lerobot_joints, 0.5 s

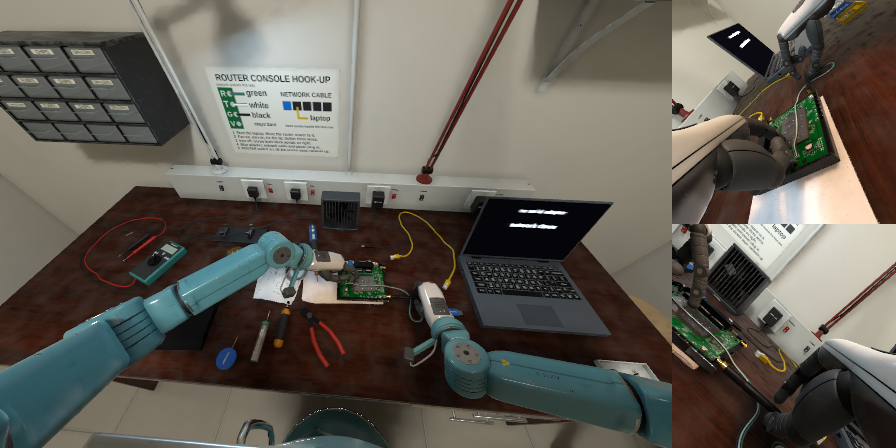R joints 39 51 -88 119 -36 -70 101, 438 -196 771, 47 0 -88, 88 1 47, 5, tips 15 33 124, 16 61 125, 7 44 74. L joints 44 26 -58 88 63 -47 -28, 481 27 764, 5 -14 -99, -36 92 -15, 0, tips 33 -78 95, 29 -110 121, 5 -40 64. Torso joints 287. Base. Head 3 47. Camera 155 5 1342, 69 4 -73, 6 -100 0
{"right_j1.pos": 38.7, "right_j2.pos": 51.4, "right_j3.pos": -88.1, "right_j4.pos": 118.6, "right_j5.pos": -35.5, "right_j6.pos": -69.9, "right_j7.pos": 101.4, "right_grip.pos": 5, "right_thumb_x.pos": 15.1, "right_thumb_y.pos": 32.9, "right_thumb_z.pos": 124.0, "right_index_x.pos": 15.9, "right_index_y.pos": 61.5, "right_index_z.pos": 125.1, "right_middle_x.pos": 6.7, "right_middle_y.pos": 43.5, "right_middle_z.pos": 73.7, "left_j1.pos": 44.1, "left_j2.pos": 26.0, "left_j3.pos": -58.0, "left_j4.pos": 88.1, "left_j5.pos": 63.2, "left_j6.pos": -47.4, "left_j7.pos": -28.3, "left_grip.pos": 0, "left_thumb_x.pos": 32.5, "left_thumb_y.pos": -77.9, "left_thumb_z.pos": 94.6, "left_index_x.pos": 28.6, "left_index_y.pos": -109.8, "left_index_z.pos": 120.8, "left_middle_x.pos": 5.4, "left_middle_y.pos": -40.3, "left_middle_z.pos": 63.8, "t1.pos": 287.2, "forward.pos": 0.0, "left.pos": 0.0, "turn_left.pos": 0.0, "pan.pos": 3.4, "tilt.pos": 46.7}

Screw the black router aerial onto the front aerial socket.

{"right_j1.pos": 38.7, "right_j2.pos": 51.4, "right_j3.pos": -88.1, "right_j4.pos": 118.6, "right_j5.pos": -35.6, "right_j6.pos": -69.9, "right_j7.pos": 101.4, "right_grip.pos": 0, "right_thumb_x.pos": 15.1, "right_thumb_y.pos": 38.1, "right_thumb_z.pos": 124.5, "right_index_x.pos": 15.9, "right_index_y.pos": 57.5, "right_index_z.pos": 125.1, "right_middle_x.pos": 6.6, "right_middle_y.pos": 43.8, "right_middle_z.pos": 73.5, "left_j1.pos": 44.2, "left_j2.pos": 25.9, "left_j3.pos": -58.1, "left_j4.pos": 87.9, "left_j5.pos": 62.8, "left_j6.pos": -47.8, "left_j7.pos": -28.0, "left_grip.pos": 0, "left_thumb_x.pos": 33.3, "left_thumb_y.pos": -78.1, "left_thumb_z.pos": 94.3, "left_index_x.pos": 27.6, "left_index_y.pos": -105.9, "left_index_z.pos": 122.7, "left_middle_x.pos": 5.4, "left_middle_y.pos": -40.3, "left_middle_z.pos": 63.7, "t1.pos": 287.1, "forward.pos": 0.0, "left.pos": 0.1, "turn_left.pos": 0.0, "pan.pos": 3.3, "tilt.pos": 46.7}
